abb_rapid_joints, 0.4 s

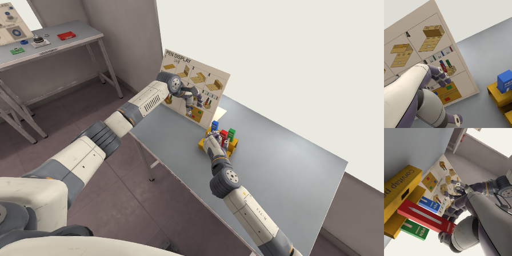R joints 15 9 -52 98 -43 -39 -21, 572 32 1004, 92 -31 -22, 32 95 1, 20, tips 14 27 124, 23 62 125, 5 62 125, -10 43 56, -22 42 51. L joints 52 25 -42 61 56 -58 2, 717 186 992, -6 -17 -98, -95 31 0, 64, tips 15 -7 124, 23 -86 125, 6 -86 125, -10 -40 66, -21 -40 59. Torso joints 849. Camera 125 23 1557, 63 19 -75, 29 -96 0
T_ROB_R: MoveAbsJ [14.6,8.7,-51.8,98.1,-43.3,-39.5,-21.3], vmax, fine, tool0;
T_ROB_R: g_MoveTo 19.7;
T_ROB_R: Set_thumb [14.4,27.4,123.8];
T_ROB_R: Set_index [22.9,61.9,125.3];
T_ROB_R: Set_middle [5.3,62.3,124.9];
T_ROB_R: Set_ring [-9.9,43.3,55.8];
T_ROB_R: Set_little [-21.8,42.0,51.0];
T_ROB_L: MoveAbsJ [51.8,25.0,-41.8,61.1,55.6,-57.9,2.0], vmax, fine, tool0;
T_ROB_L: g_MoveTo 64.4;
T_ROB_L: Set_thumb [15.1,-6.8,124.3];
T_ROB_L: Set_index [23.3,-86.1,125.4];
T_ROB_L: Set_middle [6.2,-86.4,125.2];
T_ROB_L: Set_ring [-9.8,-40.3,65.8];
T_ROB_L: Set_little [-21.4,-39.5,59.3];
Set_torso [848.5];

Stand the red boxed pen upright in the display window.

T_ROB_R: MoveAbsJ [15.6,3.1,-51.5,89.5,-52.4,-35.6,-17.3], vmax, fine, tool0;
T_ROB_R: g_MoveTo 5.2;
T_ROB_R: Set_thumb [17.3,55.2,113.4];
T_ROB_R: Set_index [21.0,46.6,119.9];
T_ROB_R: Set_middle [5.4,48.8,118.9];
T_ROB_R: Set_ring [-10.3,42.8,55.7];
T_ROB_R: Set_little [-21.2,41.3,51.1];
T_ROB_L: MoveAbsJ [51.8,25.0,-41.8,61.2,55.5,-57.9,2.1], vmax, fine, tool0;
T_ROB_L: g_MoveTo 64.8;
T_ROB_L: Set_thumb [15.1,-7.1,124.4];
T_ROB_L: Set_index [23.3,-86.2,125.3];
T_ROB_L: Set_middle [6.2,-86.5,125.3];
T_ROB_L: Set_ring [-9.8,-40.2,65.9];
T_ROB_L: Set_little [-21.4,-39.5,58.9];
